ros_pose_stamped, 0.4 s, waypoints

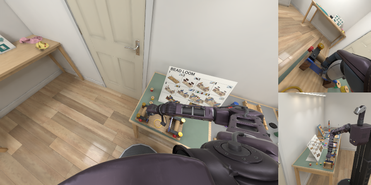R 361 -122 69, 6 3 -100, 58 81 6, 0, tips 12 32 105, 21 43 105, 5 44 106, -9 36 47, -18 35 43. Base. Head -8 55. Camera 121 -13 698, 57 -8 -82, -14 -99 0
pose: {position: {x: 0.3612, y: -0.1218, z: 0.0690}, orientation: {x: 0.307, y: 0.951, z: 0.023, w: 0.023}}
gripper: {position: 0.0000}
thumb: {thumb_x: 0.0122, thumb_y: 0.0324, thumb_z: 0.1045}
index: {index_x: 0.0209, index_y: 0.0435, index_z: 0.1053}
middle: {middle_x: 0.0047, middle_y: 0.0444, middle_z: 0.1055}
ring: {ring_x: -0.0087, ring_y: 0.0364, ring_z: 0.0471}
little: {little_x: -0.0182, little_y: 0.0351, little_z: 0.0426}
base: {forward: 0.0000, left: 0.0000, turn_left: 0.000}
head: {pan: -0.141, tilt: 0.959}

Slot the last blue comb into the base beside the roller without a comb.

pose: {position: {x: 0.3608, y: -0.1218, z: 0.0732}, orientation: {x: 0.307, y: 0.951, z: 0.023, w: 0.023}}
gripper: {position: 0.0064}
thumb: {thumb_x: 0.0119, thumb_y: 0.0276, thumb_z: 0.1048}
index: {index_x: 0.0214, index_y: 0.0482, index_z: 0.1055}
middle: {middle_x: 0.0049, middle_y: 0.0489, middle_z: 0.1057}
ring: {ring_x: -0.0090, ring_y: 0.0358, ring_z: 0.0468}
little: {little_x: -0.0176, little_y: 0.0343, little_z: 0.0431}
base: {forward: 0.0000, left: -0.0001, turn_left: 0.000}
head: {pan: -0.143, tilt: 0.958}
